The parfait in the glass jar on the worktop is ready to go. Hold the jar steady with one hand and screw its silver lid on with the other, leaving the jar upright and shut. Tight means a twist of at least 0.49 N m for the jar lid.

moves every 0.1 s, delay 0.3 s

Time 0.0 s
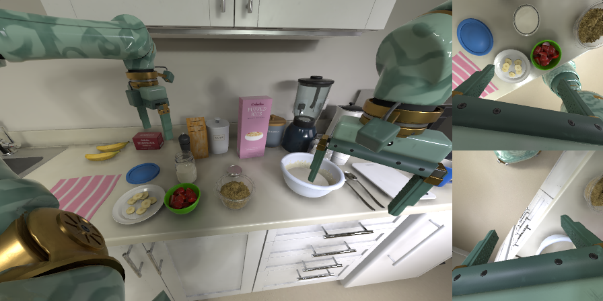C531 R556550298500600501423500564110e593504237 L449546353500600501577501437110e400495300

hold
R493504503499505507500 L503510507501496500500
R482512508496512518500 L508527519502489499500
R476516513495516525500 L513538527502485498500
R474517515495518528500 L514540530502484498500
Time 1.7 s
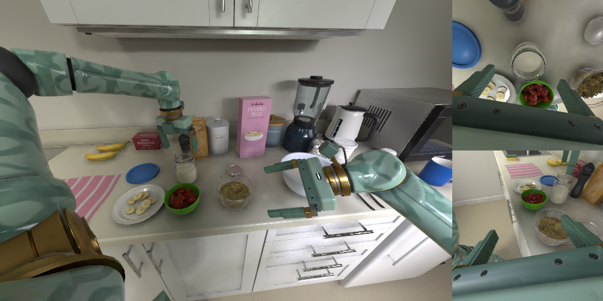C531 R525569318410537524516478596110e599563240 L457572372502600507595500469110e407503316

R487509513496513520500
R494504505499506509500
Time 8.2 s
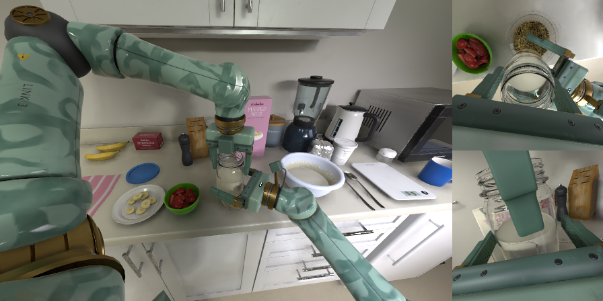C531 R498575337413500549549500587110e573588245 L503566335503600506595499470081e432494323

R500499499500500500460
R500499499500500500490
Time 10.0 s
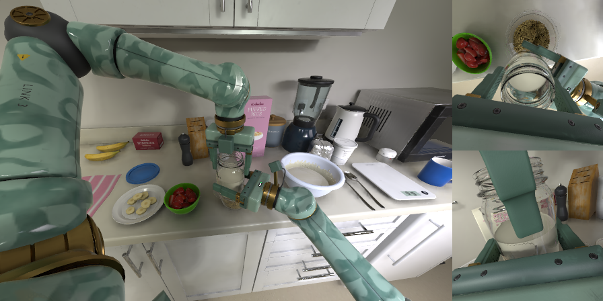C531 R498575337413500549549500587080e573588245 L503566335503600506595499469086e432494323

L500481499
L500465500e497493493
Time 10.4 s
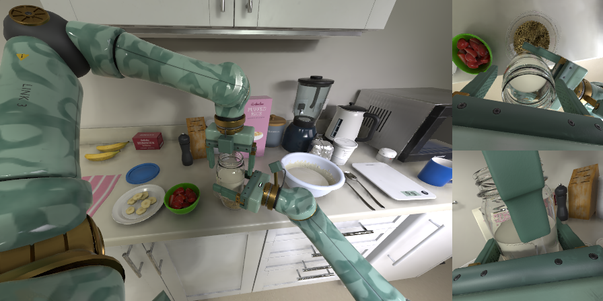C531 R498575337413500549549500587080e574589244 L503565335503600507595499470100e431494323

L503470523499479500500e507502504
L504487537498471499500e512508511
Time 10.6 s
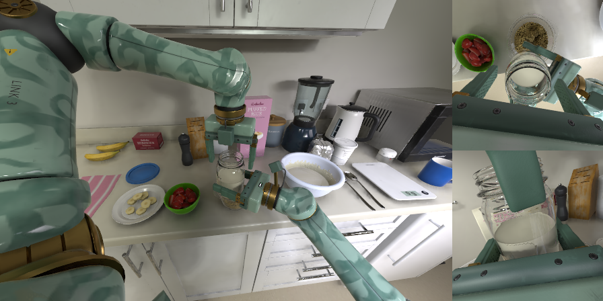C531 R498575337413500549549500587080e573589244 L503558335503600507595499469100e431492321

L505498546498468499500e516513516
L506502549498468499500e519517519
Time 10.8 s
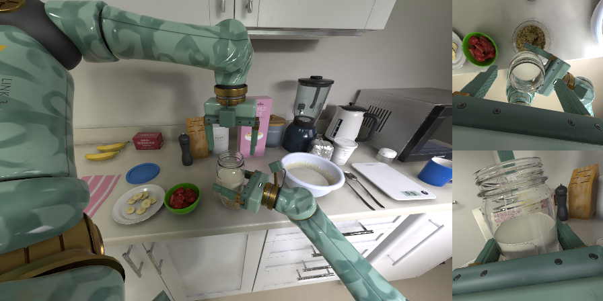C531 R498575337413500549549500587080e574589245 L503548337503600506597499478100e431491320

L506508547499468499500e520520520
L505515544499467500500e520521518
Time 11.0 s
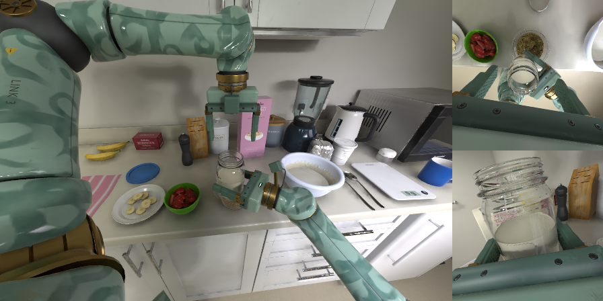C531 R498575337413500549549500587080e574589245 L504545344502600505600498498100e433493322

L504527537499467500500e517523517
L503537530499467500500e512522514
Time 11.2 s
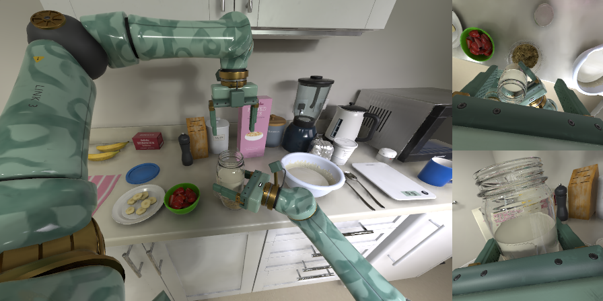C531 R498575337413500549549500587080e574589244 L505545355502600504597497522100e438496326

L503543527500467500500e512519511
R499498499 L503544525500468500500e514518510
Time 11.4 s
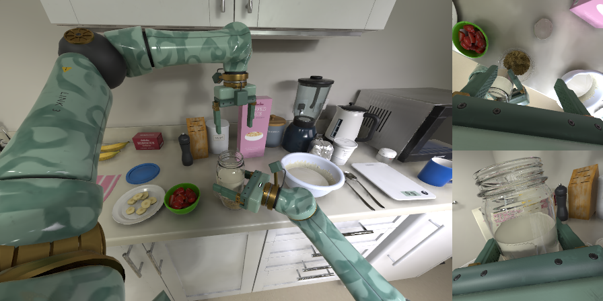C531 R498575337413500549549500587080e574589244 L507548365501600503589498546100e442501330

L503546523499468500500
L502546522499469500500
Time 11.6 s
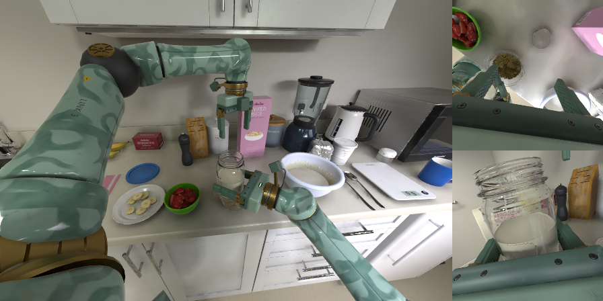C531 R498575337413500549549500587080e573589244 L507556372501600501575499566100e445506333

L501547519500474500500
L501545515500480500500
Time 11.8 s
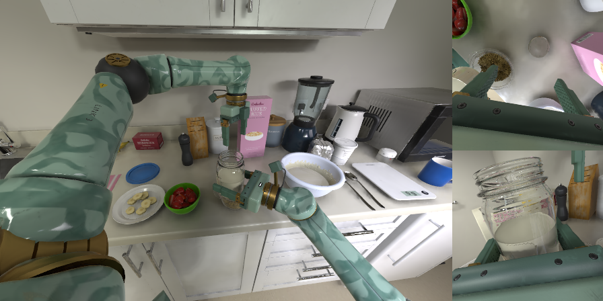C531 R498575337413500549549500587080e574588245 L508565377500600501557499582100e449509335

L501529508501489500500
hold
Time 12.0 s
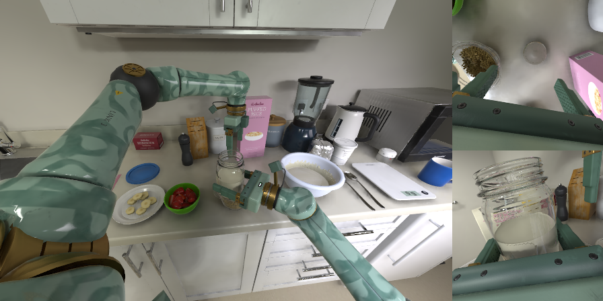C531 R498575337413500549549500587080e573588244 L509575382500600499536500593100e452513337

L499501499
hold
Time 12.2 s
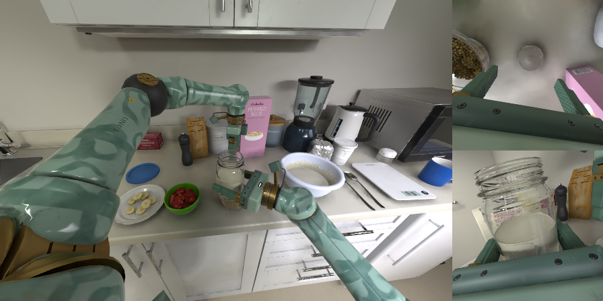C531 R498575337413500549549500587080e573588244 L509585386500600499521501598100e456518339

L500500500500500500500
hold
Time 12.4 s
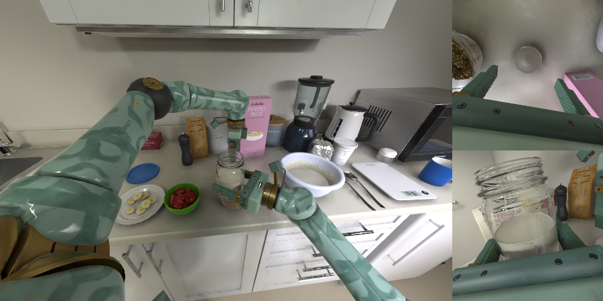C531 R498575337413500549549500587080e573588244 L509588386500600500518500598100e456519339

L500509499500500500495
L499526499
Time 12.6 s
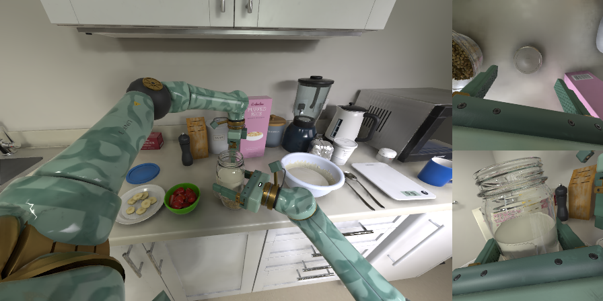C531 R498575337413500549549500587080e574588245 L509588387500600500518500598100e456519339

L498538499
L498540499e500521505
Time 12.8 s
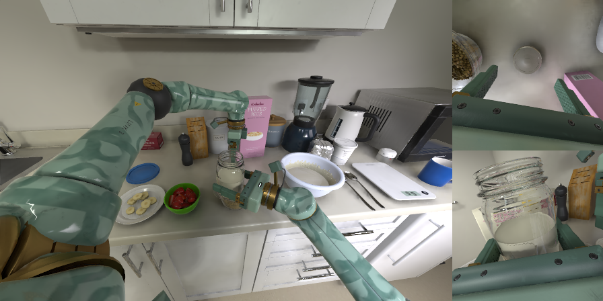C531 R498575337413500549549500587080e573588244 L509588387500600500518500598100e456519339

L499534499
L499527499
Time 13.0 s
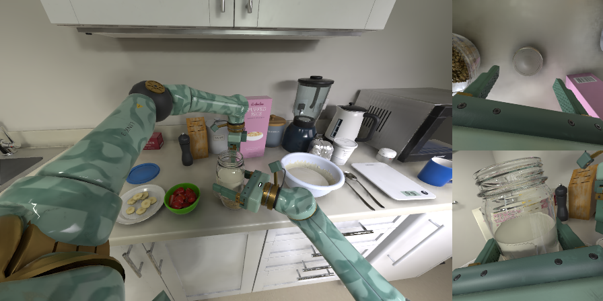C531 R498575337413500549549500587080e573589245 L509593387500600500518500598095e457521340

L500516499
L500506499
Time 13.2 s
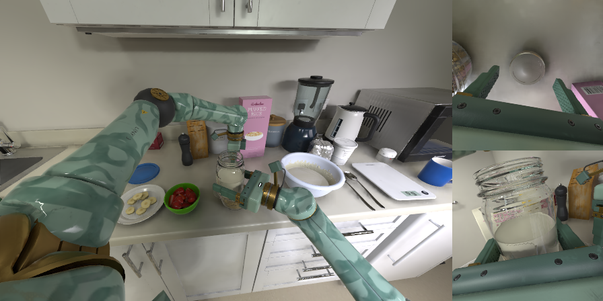C531 R498575337413500549549500587080e573588244 L509602386500600500518500598095e457525341

hold
L499499499
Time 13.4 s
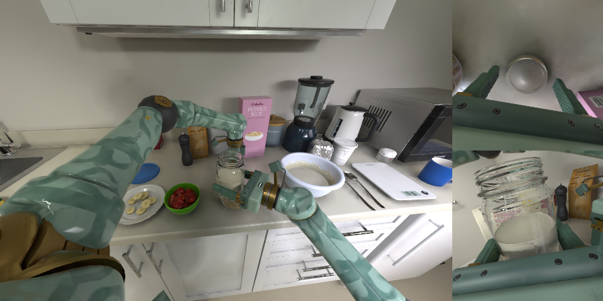C531 R498575337413500549549500587080e574588244 L509609387500600500518500598095e458529341

L499499499500499500460
L500499500500499500460
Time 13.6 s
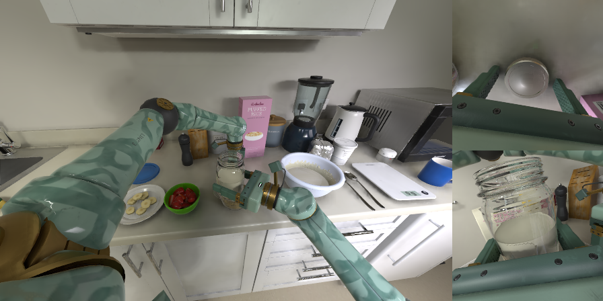C531 R498575337413500549549500587080e573588244 L509610387500600500518500598095e458530341

L500499500500500500460
L500499499500500500490
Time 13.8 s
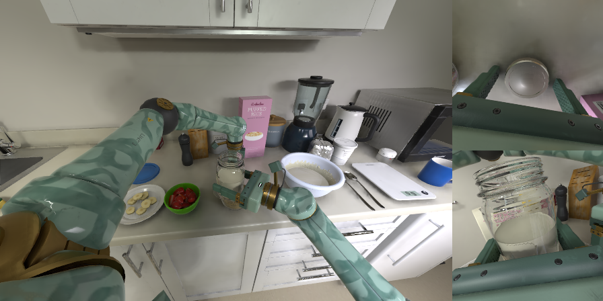C531 R498575337413500549549500587080e573589245 L509610387500600500518500598095e458530342

L500499499500500500490
L500499499500500500490
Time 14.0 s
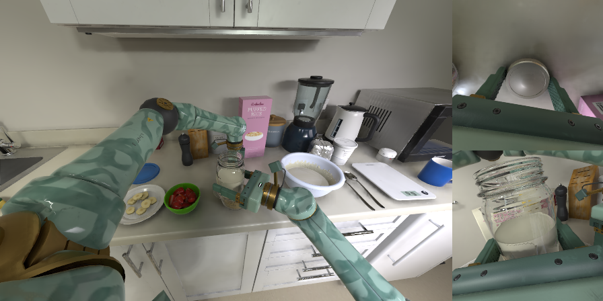C531 R498575337413500549549500587080e573588244 L509610387500600500518500598073e458530341

hold
hold
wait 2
